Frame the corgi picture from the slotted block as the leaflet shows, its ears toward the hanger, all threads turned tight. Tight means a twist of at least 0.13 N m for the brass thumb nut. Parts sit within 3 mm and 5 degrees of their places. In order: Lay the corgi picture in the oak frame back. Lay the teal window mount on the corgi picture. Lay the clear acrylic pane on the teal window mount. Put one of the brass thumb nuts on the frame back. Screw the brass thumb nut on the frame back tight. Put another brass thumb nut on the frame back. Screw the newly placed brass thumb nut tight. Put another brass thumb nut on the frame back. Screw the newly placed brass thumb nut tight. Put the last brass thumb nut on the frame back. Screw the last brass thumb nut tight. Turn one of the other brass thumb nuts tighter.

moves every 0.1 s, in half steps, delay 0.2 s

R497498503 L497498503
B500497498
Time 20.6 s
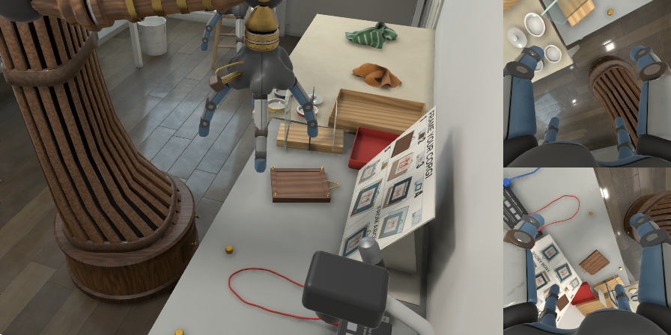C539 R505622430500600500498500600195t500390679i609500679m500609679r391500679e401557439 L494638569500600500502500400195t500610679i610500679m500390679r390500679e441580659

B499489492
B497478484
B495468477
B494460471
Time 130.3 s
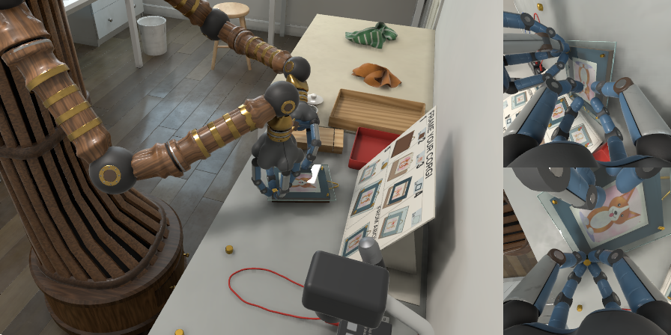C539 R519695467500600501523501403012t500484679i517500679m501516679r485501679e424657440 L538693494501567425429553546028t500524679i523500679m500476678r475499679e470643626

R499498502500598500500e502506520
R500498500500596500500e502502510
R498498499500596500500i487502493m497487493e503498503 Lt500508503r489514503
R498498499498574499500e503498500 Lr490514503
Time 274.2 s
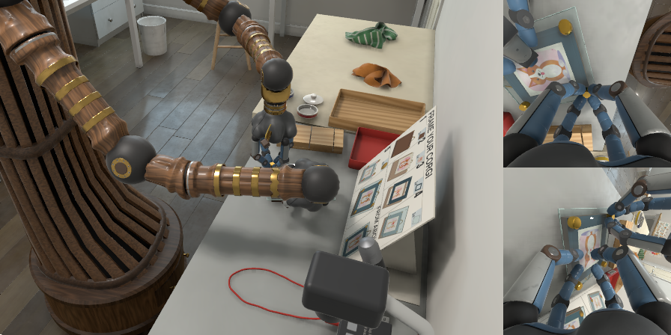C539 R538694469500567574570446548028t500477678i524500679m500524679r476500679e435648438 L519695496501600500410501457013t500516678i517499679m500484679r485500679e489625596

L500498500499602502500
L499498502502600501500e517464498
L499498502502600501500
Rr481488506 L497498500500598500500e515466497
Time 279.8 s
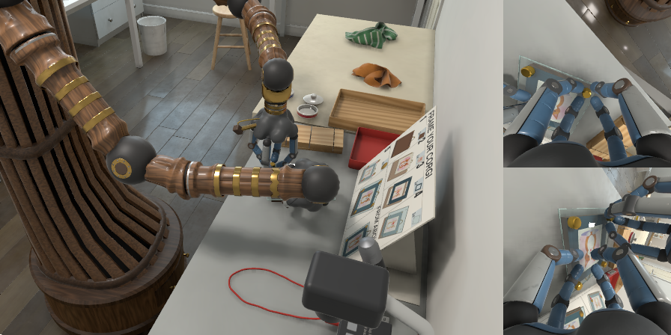C539 R538694469500567574570446548028t500477678i524500679m500524679r476500679e435648438 L518695496500600500401500517025t500522679i523500678m500478679r477500679e495614597

L499500502500400500500e484534495
L499500502500402500500
Rr482487506 L500500500500434500500
hold
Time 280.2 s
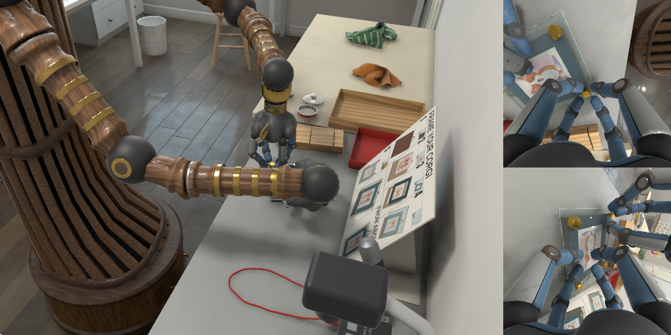C539 R538694469500567574570446548027t500477678i524500679m500524679r476500679e435648438 L518695496500600500412500453025t500522679i523500678m500478679r477500679e492619597

Rt500492503
hold
L499500502501500498500t500498500i499500500m500502500r502500500
Lt500495500i496500500m500505500r505500500
L500502500500502500500t500495500r505500500
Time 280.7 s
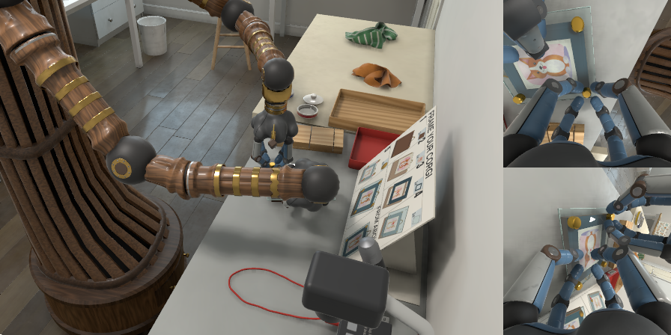C539 R538694469500567574570446548028t500477678i524500679m500524679r476500679e435649438 L519695496500600500423500437025t500522679i523500678m500478679r477500679e490622596

Rr482488506 L500502500500504500500t500494500i496500500m500505500r506500500
L500502500500504500500t500494500i495500500m500505500r506500500
L499500502500512500500t500500499m500501499r506500499e504490501
L500500503500522500500t500497498i498500499m500504498r504500498
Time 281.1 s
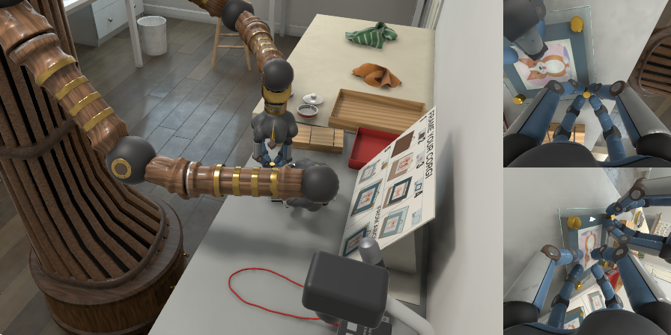C539 R538694469501567574570446548028t500477678i524500679m500524679r476500679e435649438 L519696496500600500422501438015t500517680i519500679m500482679r483500680e490622596

L502502501500550500500t500491496i491500495m500511494r510500494
L500500500500580500500t500486493i484500490m500518490r517499489e514472501
L500500500500596500500t500485491i481501488m500520488r520499487
L502500501500600500500i482501489r520499488e517466498
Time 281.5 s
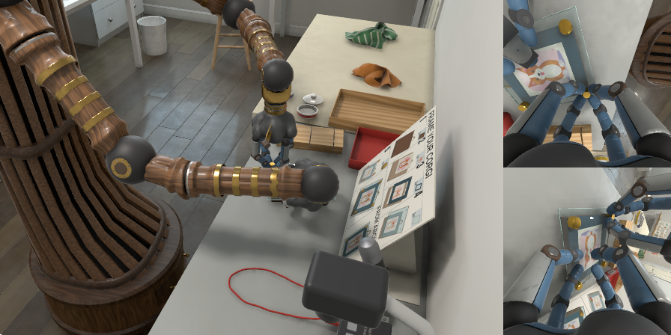C539 R538694469501567574570446548028t500477678i524500679m500524679r476500679e435648438 L518696496500600500407501463013t500515680i517500679m500483679r485501679e493618597

Rt500492504 L500498500500600500500t500486492m501520488
L500498500500600500500e514468499
L500498500500600500500
L500498500502598501500e512470494
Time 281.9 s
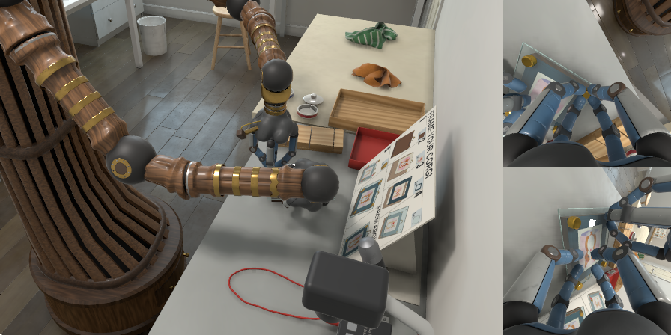C539 R538694469501567574570446548028t500477678i524500679m500524679r476500679e435648438 L519696496501600500407501536012t500515679i517499678m500483679r485500679e496611597

L500498500502598501500
L498498499499596502500e511472493
L497498500499594502500
R495518506 L497498500500594500500
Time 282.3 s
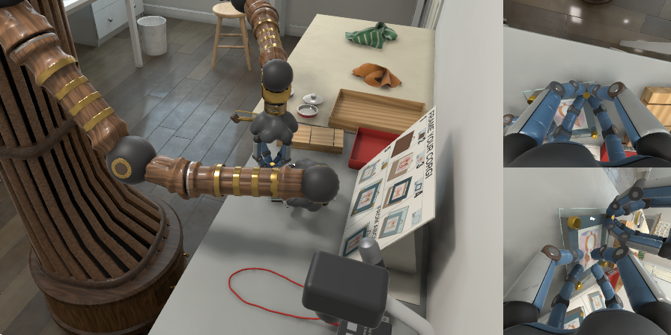C539 R538694469500567574570446548028t500477679i524500679m500524679r476500679e435648438 L519696496501600500448500585012t500515679i517499678m500483679r485500679e498606596

L497498500500596500500e508476493
L497498500500596500500
L497498500500594500500e508476491
L497498500502594501500
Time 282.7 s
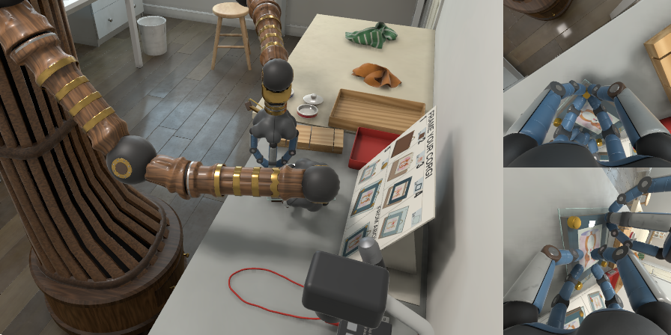C539 R538693469500567574570447548028t500477679i524500679m500524679r476500679e435648438 L519696496501600500526500596012t500515679i517499678m500483679r485500679e500600596

L497498500502596501500
Rt500492503 L497498500500596500500i483503490m503520489r520498488e505482491
L496498502500594500500
L496498502500594500500m505520488r520495488
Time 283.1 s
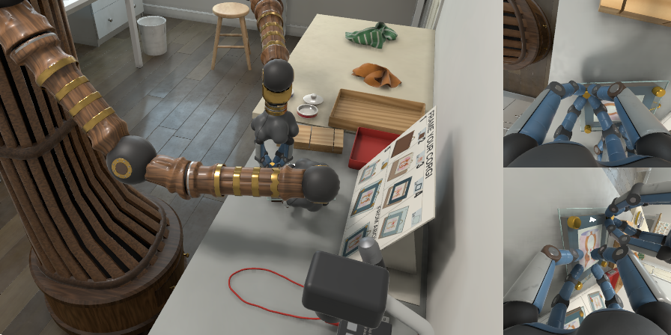C539 R538693469500567574570447548028t500477679i524500679m500524679r476500679e435648438 L519696496500600500578500563012t500515679i516499678m498483679r485502679e501596595

L497498503500590500500e503486493
L497498503500574500500
L497498503500560500500
R493516505 L497498503500554500500i483505490m506519489r520493488
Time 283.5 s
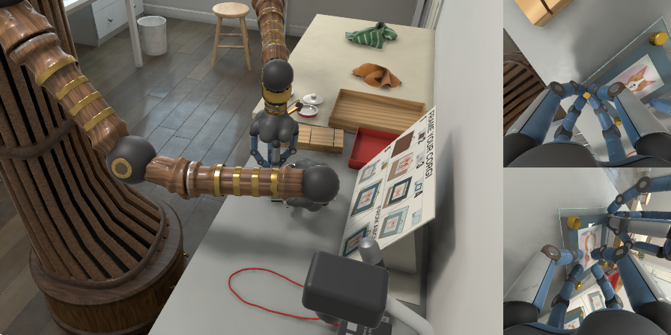C539 R538693469500567574570446548028t500477678i524500679m500524679r476500679e435648438 L519696496501600500600499490012t500515679i516499678m498484679r485503679e502592594

L497498503500552500500e503490490
L497498503502552501500i483507490m507519489r520492488
Rr482489506 L497498503502552501500
L499498504500554500500i483510490m509519489r519491489
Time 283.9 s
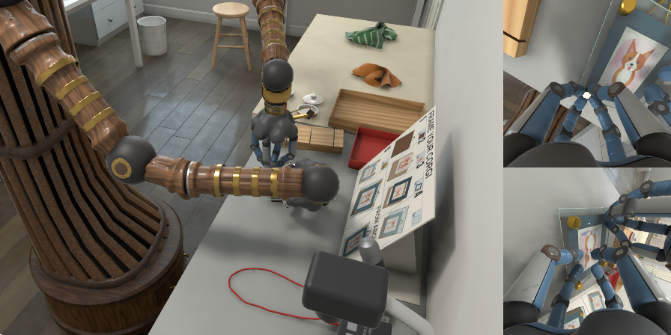C539 R538693469500567574570446548028t500477678i524500679m500524679r476500679e435648438 L519696496501600500588499452011t500515679i516497678m497484679r485503679e503589593

L499498504500554500500t499486492m511518489r518489489e501492498
Rt500493504 L499498504500552500500
L499498504501552498500t499486492i482510489m513518489
L500498503501554498500
